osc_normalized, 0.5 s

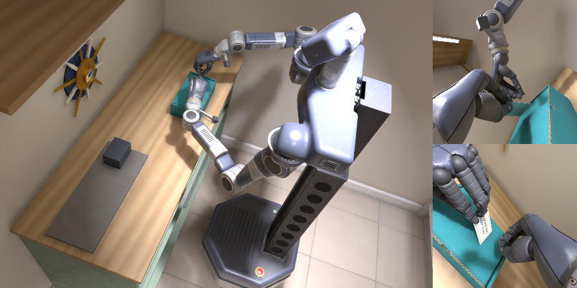R 500 -330 122, 7 -6 -100, 96 27 5, 0, tips 14 42 124, 21 52 126, 4 52 124, -12 51 122, -28 53 110. L 486 -245 134, 36 -77 -52, 10 59 -80, 0, tips 16 -37 124, 21 -48 125, 5 -47 124, -12 -45 121, -27 -49 109. Base. Camera 192 903 1234, 8 -62 -78, -94 -31 14

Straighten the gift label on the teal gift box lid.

[-0.004, 0.236, -0.174, 0.000, 0.000, 0.000, 1.00, 0.000, 0.000, 0.000, 0.000, 0.000, 0.000, 0.000, 0.000, 0.000, 0.000, 0.000, 0.000, 0.000, 0.000, 0.000, -0.011, 0.012, -0.145, 0.002, -0.014, -0.022, 1.00, 0.000, 0.000, 0.000, 0.000, 0.000, 0.000, 0.000, 0.000, 0.000, 0.000, 0.000, 0.000, 0.000, 0.000, 0.000, 0.000, 0.000, 0.000]
